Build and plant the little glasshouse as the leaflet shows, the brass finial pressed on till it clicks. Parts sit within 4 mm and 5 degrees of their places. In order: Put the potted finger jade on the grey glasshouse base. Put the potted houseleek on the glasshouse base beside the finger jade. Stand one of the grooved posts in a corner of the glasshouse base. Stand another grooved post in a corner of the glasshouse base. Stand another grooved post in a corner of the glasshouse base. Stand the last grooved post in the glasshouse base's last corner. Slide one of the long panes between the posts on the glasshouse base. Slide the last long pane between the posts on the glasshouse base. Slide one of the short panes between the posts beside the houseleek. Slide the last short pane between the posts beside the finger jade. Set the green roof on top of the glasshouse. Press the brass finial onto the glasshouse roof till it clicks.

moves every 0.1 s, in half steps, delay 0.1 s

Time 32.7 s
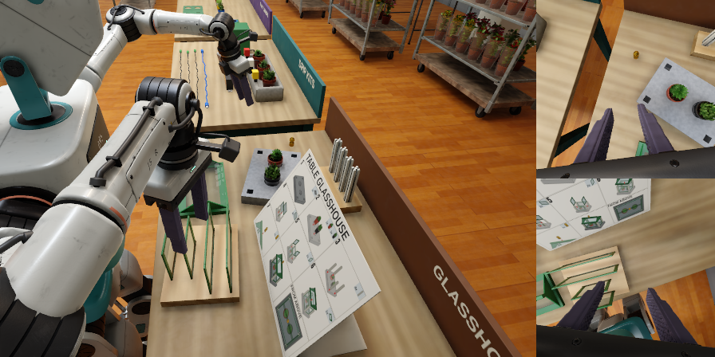C541 R470623344500600500466500406073e455564271 L492640505524596516554500416042e401579508

B504500428
B504500434
B504500441
B504500448
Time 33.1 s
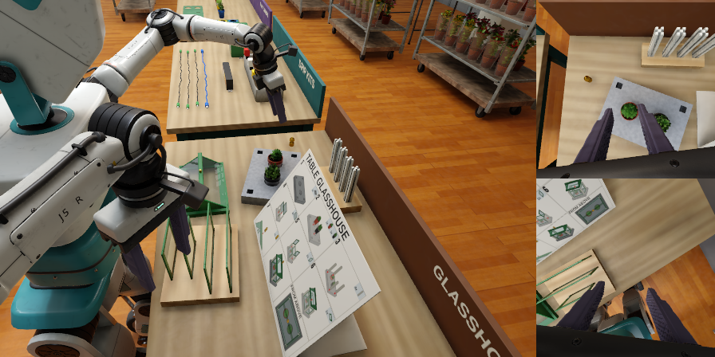C541 R462623326500600500446500416073e432564258 L519640479527596510534500406042e432579501

L498500501 B503500456
R501498502 B502500465
L499498503 B501500475
L499498503 B501500485
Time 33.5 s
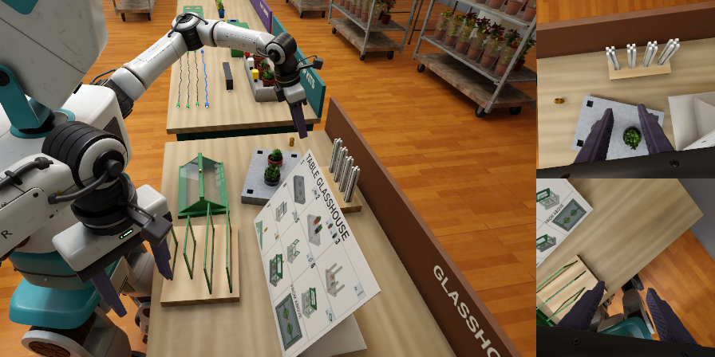C541 R456623316500600500435500424073e417564253 L533640460529596507521500402042e449579494

R501500502 L499500503
hold
hold
hold
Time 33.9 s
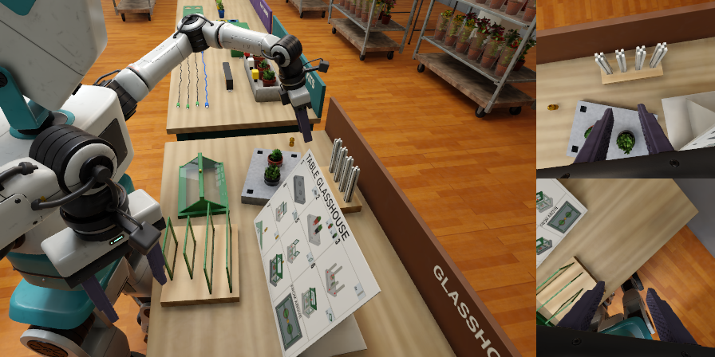C541 R455623315500600500433500426073e414564253 L535640456529596506519500402042e452579493

hold
L518508509
L538516521
L559524530
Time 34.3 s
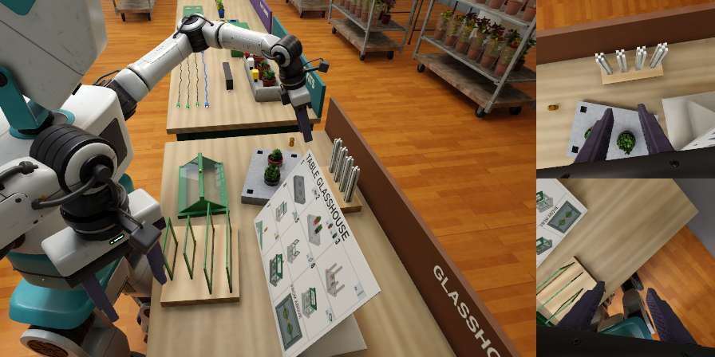C541 R455623315500600500433500426073e414564253 L536640457529596506519500402042e453579492

L573530536
L582534541
L583534542
L579532540
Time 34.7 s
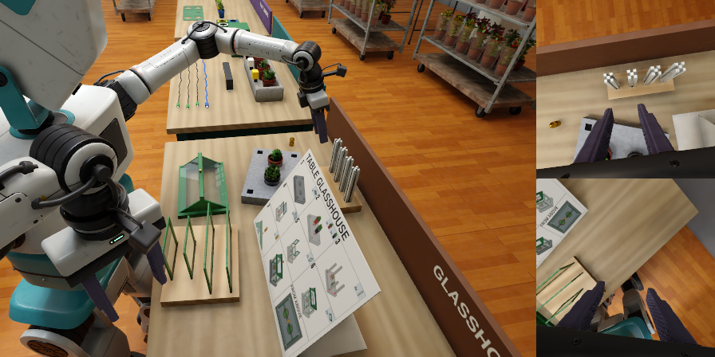C541 R455623315500600500433500426073e414564253 L551646465528596505519500402042e461582486

L570528535
L552520527
L536512517
L518506509
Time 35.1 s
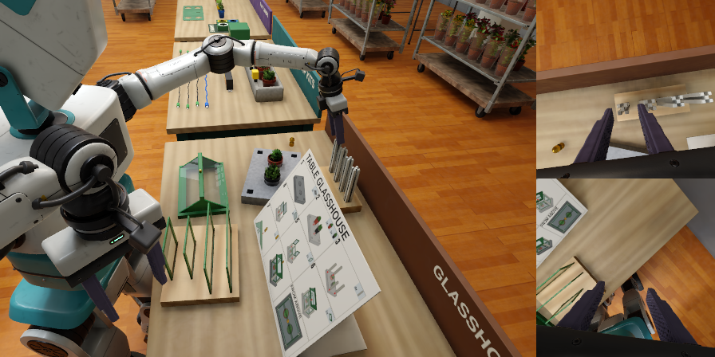C541 R455623315500600500433500426073e414564253 L565653473528596505519500402042e471588476

hold
hold
hold
hold
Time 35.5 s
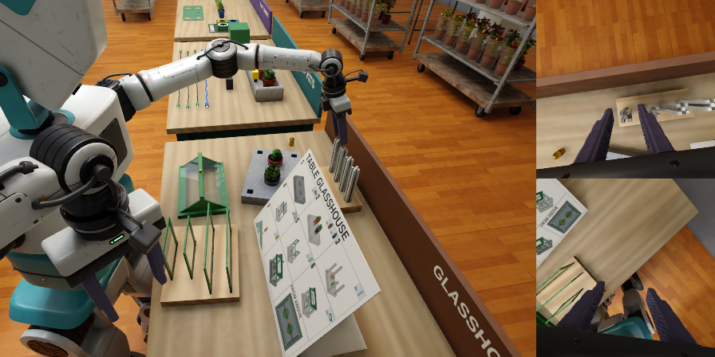C541 R455623315500600500433500426073e414564253 L568653474529596506519500402042e473589474

L505516502
L506532503500498500500
L504542500
L502542499
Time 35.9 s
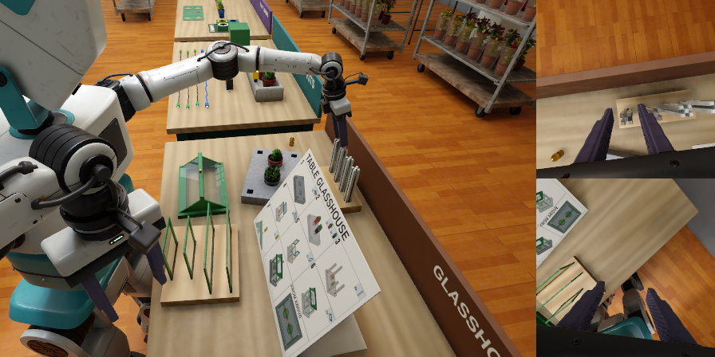C541 R455623315500600500433500426073e414564253 L568657475529596506519500402042e474591473

L500536500
L498528501
L500514500
hold
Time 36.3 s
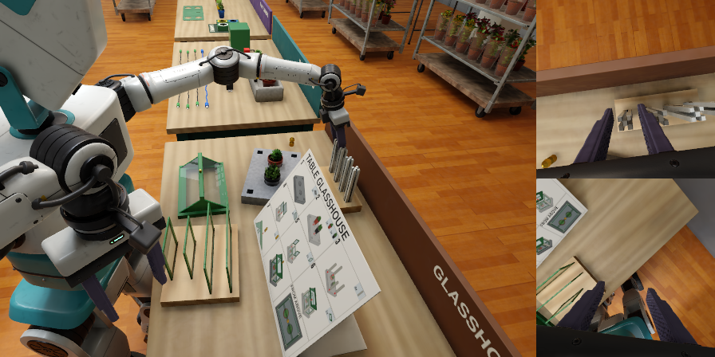C541 R455623315500600500433500426073e414564253 L569664474529596506520500402042e474594473

hold
L500500500500500500460
L500500500500500500460
L500502500500500500460
hold
L500500500500500500466
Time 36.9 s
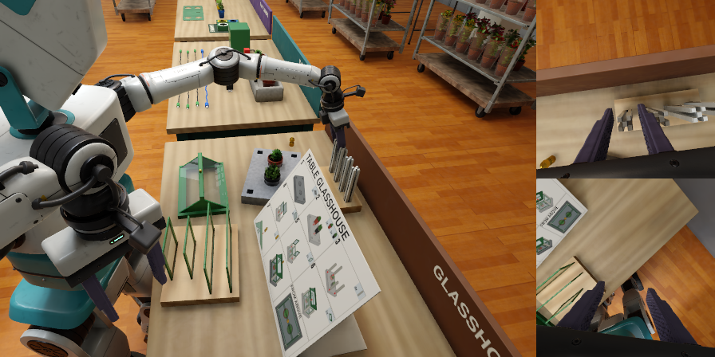C541 R455623315500600500433500426073e414564253 L569665474529596506520500402034e474595473

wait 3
L500500500
hold
hold
L500486500
L498470501
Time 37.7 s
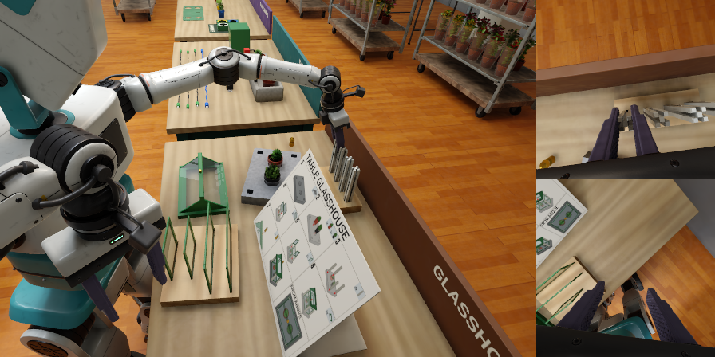C541 R455623315500600500433499426073e414564253 L568665474529596506520500402020e474595473

L498460501500498500500
L497460504500496500500
L482462514500486500500e483468516
L462462527500474500500e468462537
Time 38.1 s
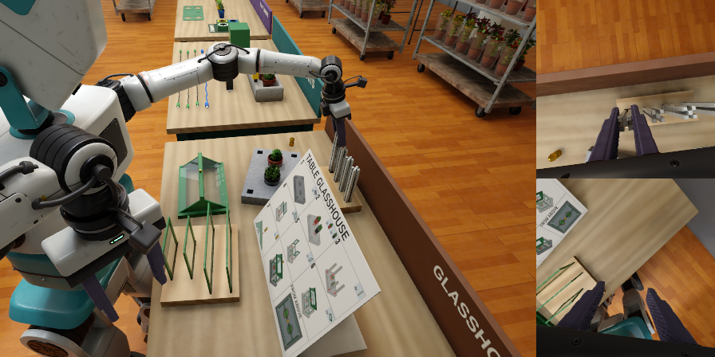C541 R455623315499600500433499426073e414564253 L568657475529596507522500402020e474592473

L443468539498468501500
L436480542498466501500
L434488546500464500500
L431490545500464500500
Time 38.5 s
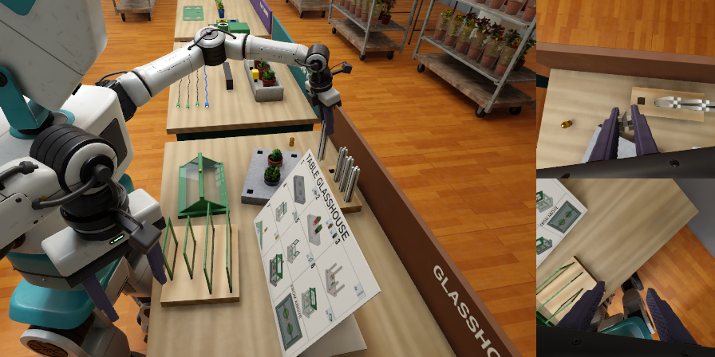C541 R455623315499600500433499426073e414564253 L556651483527595513545500411020e465585484

L431490545498466501500e452506550
L431492545499466503500e453512545
L430492543501464502500
L430490539501464502500
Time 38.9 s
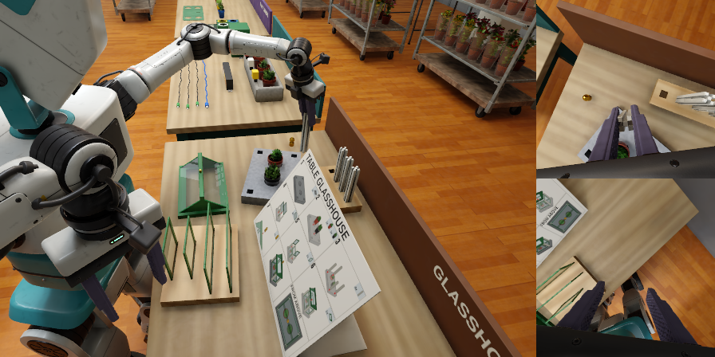C541 R455623315499600500433500426073e414564253 L540649493523595519567499426020e453585495

L426490536500464500500
L425492534500466500500
L424492528499466503500
L423492520499464503500
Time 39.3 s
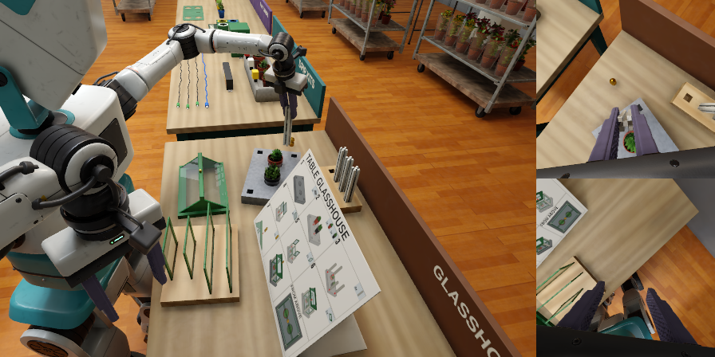C541 R455623315499600500433499426073e414564253 L524647500517595525584499446020e442589503

L420494510500464500500
L419498504500466500500
L428516500499466503500
L442534497499468503500
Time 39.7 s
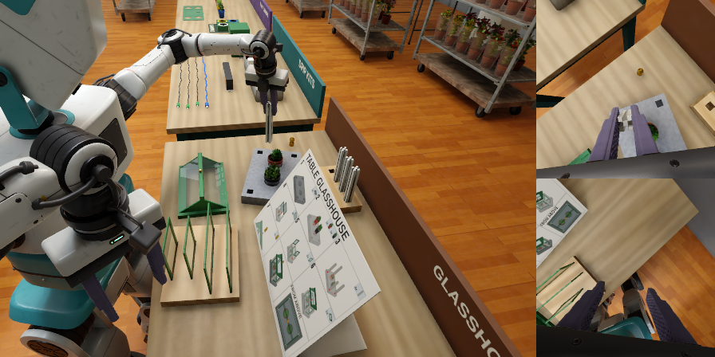C541 R455623315499600500433500426073e414564253 L507646501511595528595499469020e432595508

L464542496499474503500
L484536499501482502500
L496520500500490500500
hold
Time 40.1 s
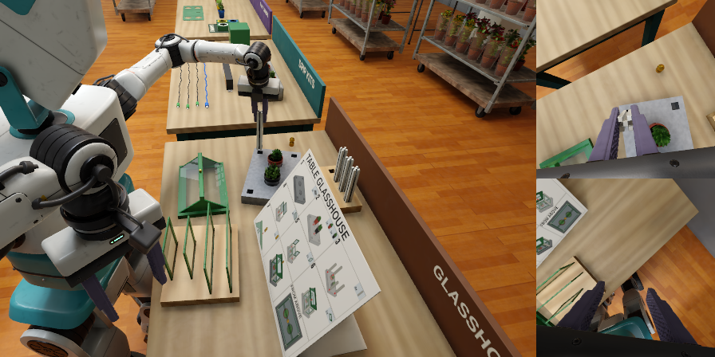C541 R455623315500600500433500426073e414564253 L500654501504595530599500486020e428599509

L500500500
L500500500
hold
L502502499
L504504498
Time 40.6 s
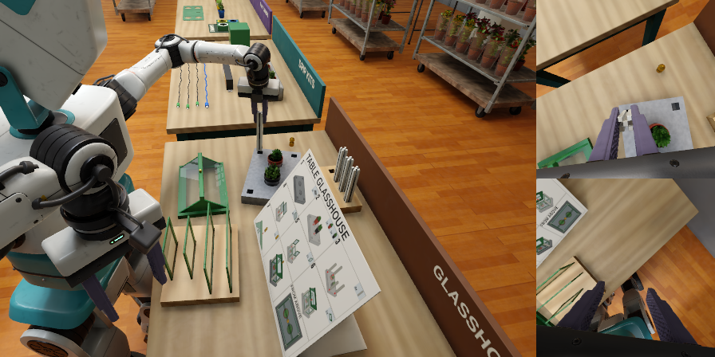C541 R455623315500600500433500426073e414564253 L500655501504596529599500487020e428599509

L504508498
L502510499
L500510500
L500510500
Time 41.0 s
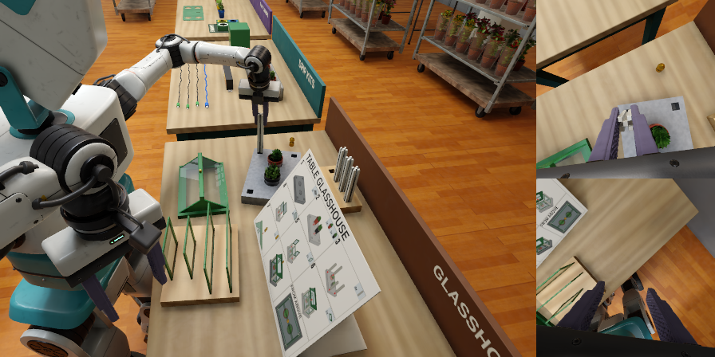C541 R455623315500600500433499426073e414564253 L501657501504595529599500487020e429599509

L500512500
L500512500
L500510500
L500510500
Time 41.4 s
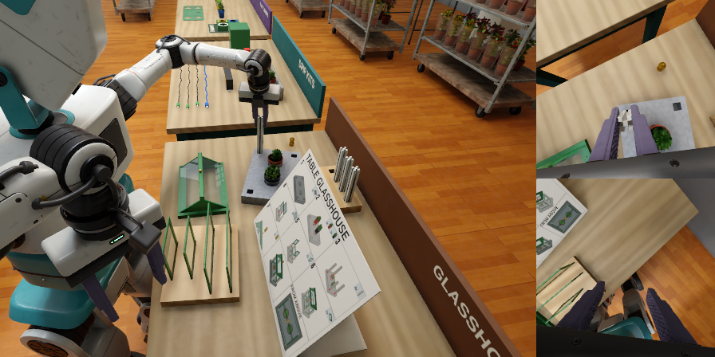C541 R455623315500600500433500426073e414564253 L500659501504595529599500487020e429599509

L500510500
L500510500
L500510500
L500512500
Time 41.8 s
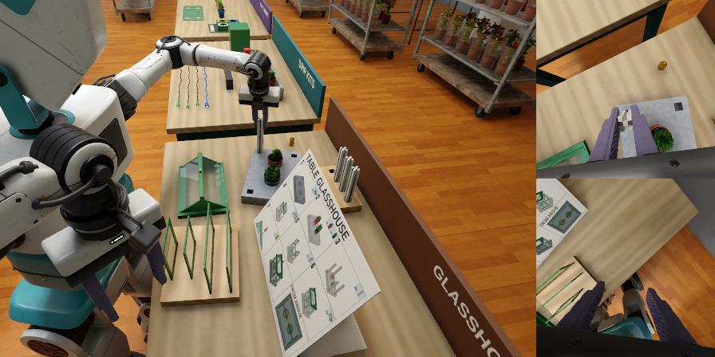C541 R455623315500600500433500426073e414564253 L500661501504596529599500487020e428600509

L500512500
L500510500
L500510500
L500510500500500500516
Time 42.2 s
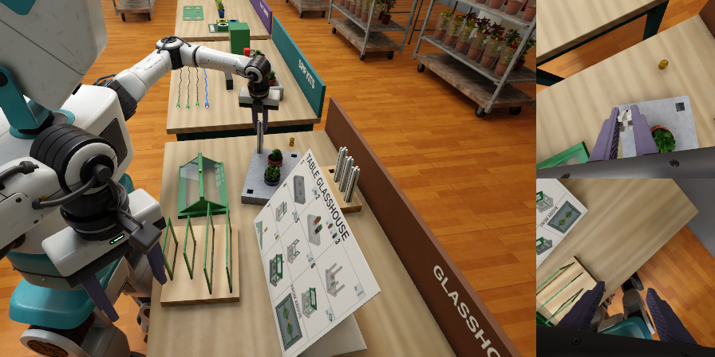C541 R455623315500600500433500426073e414564253 L500664501504596529599500487020e428600509

L500506500
hold
hold
hold
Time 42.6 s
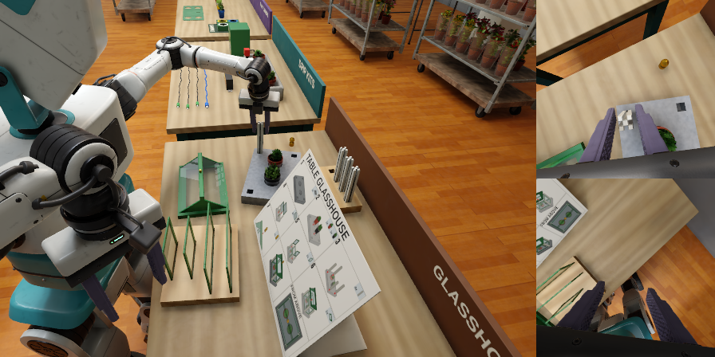C541 R455623315500600500433500426073e414564253 L500665501504595529599500487036e428600509

hold
hold
hold
L500502500
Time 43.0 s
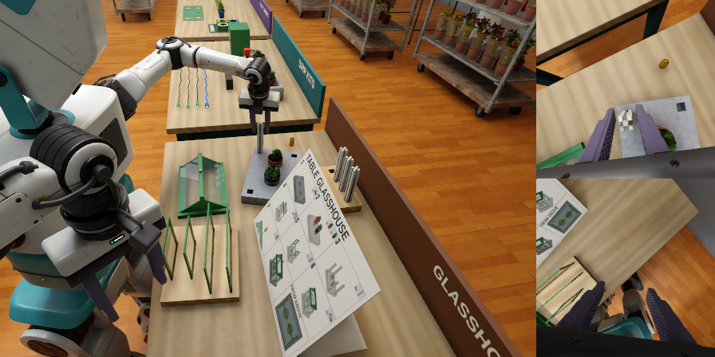C541 R455623315500600500433500426073e414564253 L500665501504596529599500487036e428600509

hold
hold
hold
hold
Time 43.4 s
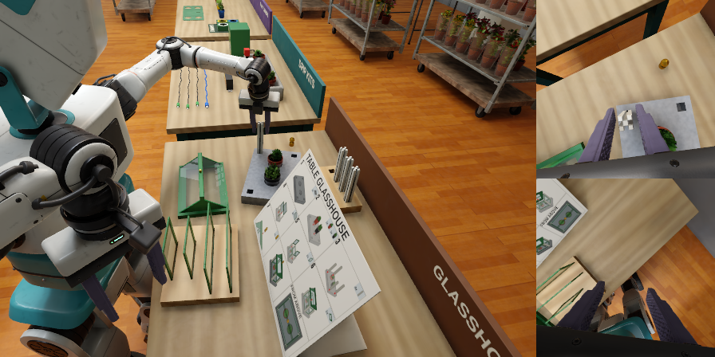C541 R455623315500600500433500426073e414564253 L500665501504596529599500487036e428600509

hold
hold
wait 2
L500480500
L500462500
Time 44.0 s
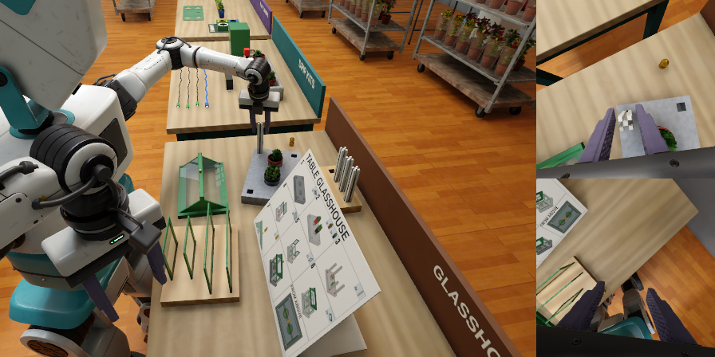C541 R455623315500600500433500426073e414564253 L500665501504596529599500487036e428600509

L499450498
L503450496500502500506
L521452484501512502500
L542460472501524502500
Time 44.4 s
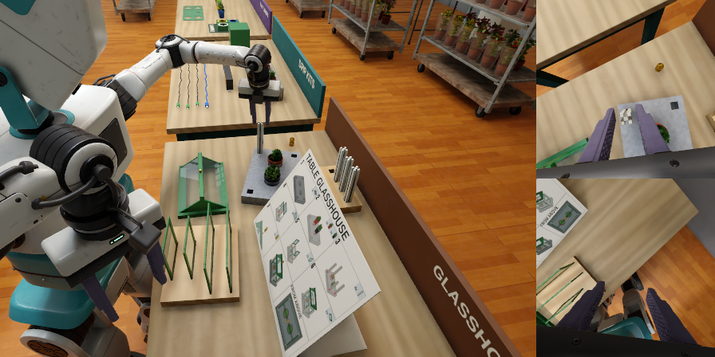C541 R455623315500600500433500426073e414564253 L501654500505596529599499485036e429599509

L559472458500532500500
L569486450500534500500e550458471
L576494447500536500500
L576496447500536500500
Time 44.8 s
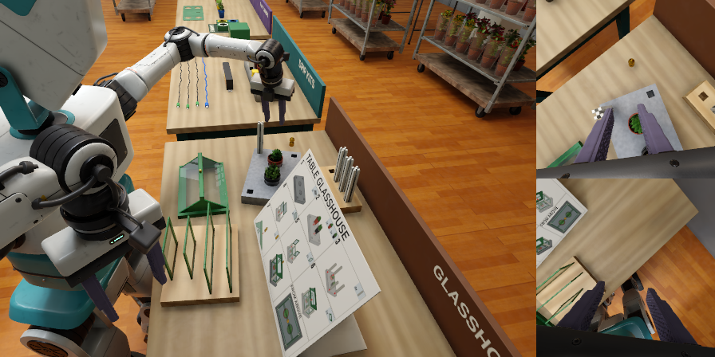C541 R455623315500600500433499426073e414564253 L515649491511596528593500462042e438592505

L573500446500536500500
L575500445499536498500
L575500445499536498500
L575498445499536498500
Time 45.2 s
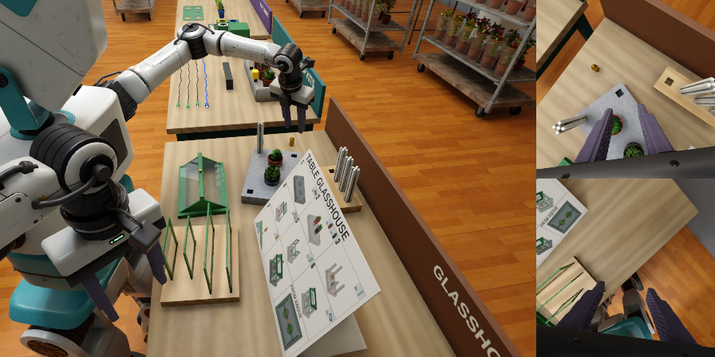C541 R455623315500600500433500426073e414564253 L531649480517596524579501439042e450586497

L573498446499536498500
L573498446500536500500
L573498446500536500500
L574498443499536498500e546496442
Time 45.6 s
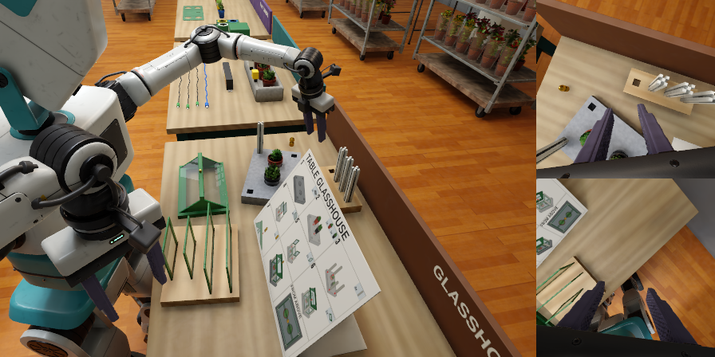C541 R455623315500600500433499426073e414564253 L548648468522596518560501420042e462584486

L572500444499536498500
L572500447501536497500
L570506448501536497500
L565512452500534500500
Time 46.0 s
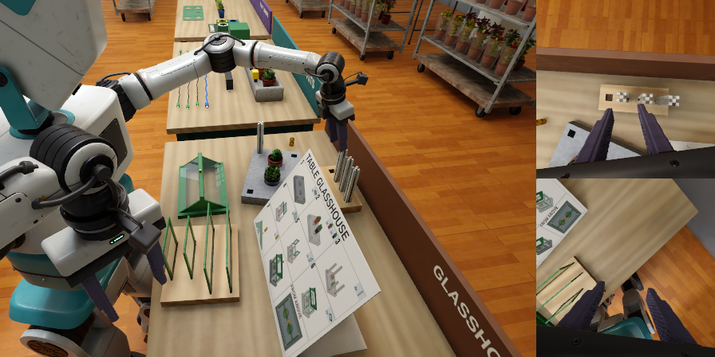C541 R455623315500600500433499426073e414564253 L564649456527596511536500407042e473585473

L547520464500526500500
L527524482501516497500
L511516494501508497500
L504504500
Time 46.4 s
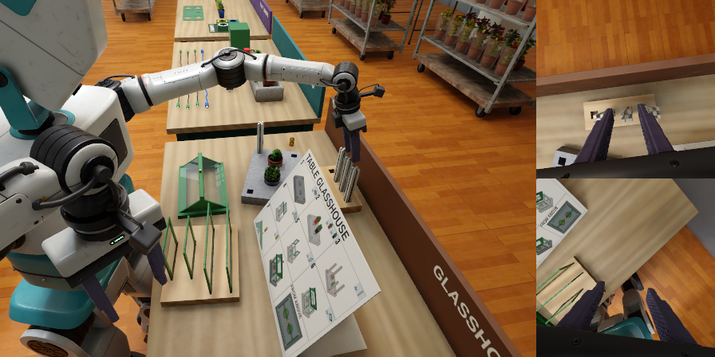C541 R455623315500600500433499426073e414564253 L572653450528596506520500402042e480590460

hold
hold
L501516502
L501534502499498498500
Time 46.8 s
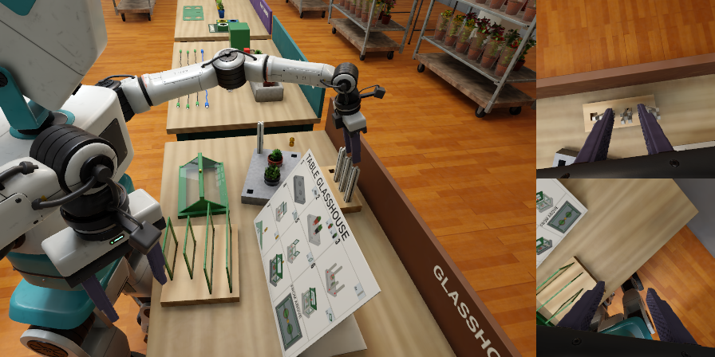C541 R455623315500600500433500426073e414564253 L573653450529596506519500402042e480591460

L501544502
L501540502
L500536500
L500528500
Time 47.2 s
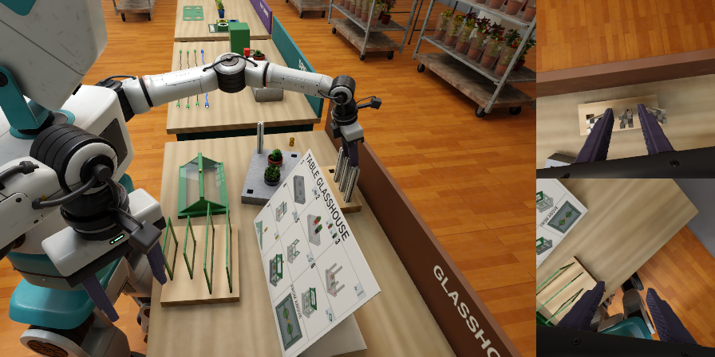C541 R455623315500600500433500426073e414564253 L573662450529595506520500402042e480594461

L500516500
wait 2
L500498500500500500460
L500500500
hold
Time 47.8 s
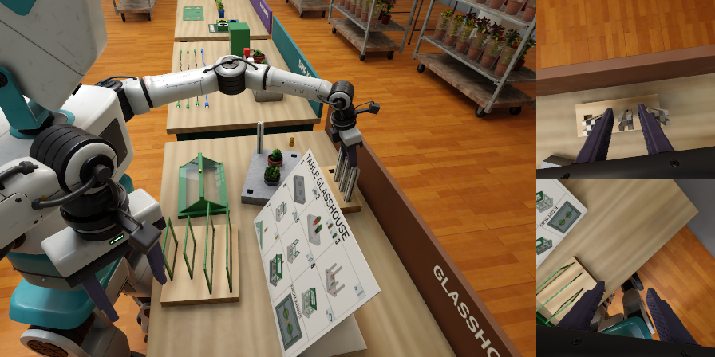C541 R455623315500600500433500426073e414564253 L573665450529595506520500402042e480596462

hold
hold
hold
hold
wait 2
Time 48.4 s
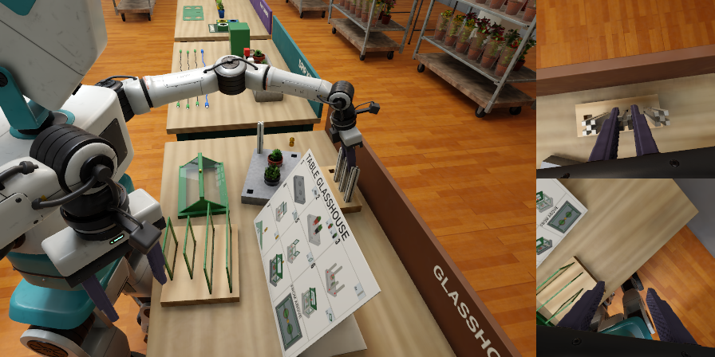C541 R455623315500600500433500426073e414564253 L573665450529595506520500402020e480596462

hold
L500484500
L500468500
L500458500
L495458498
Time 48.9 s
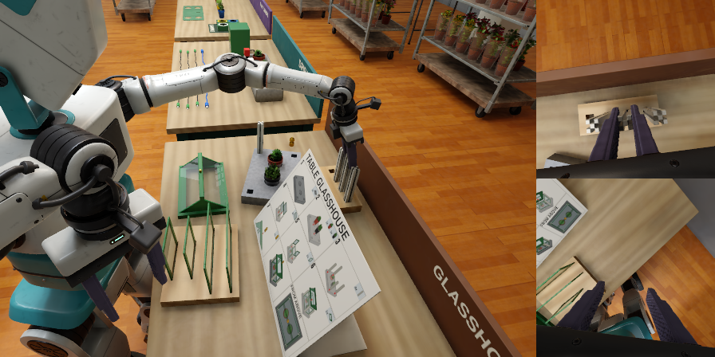C541 R455623315500600500433499426073e414564253 L573661450529595506520500402020e480594462

L471452497500504500500
L444448497500508500500
L418450498498510501500
L403456496499510503500e443466582
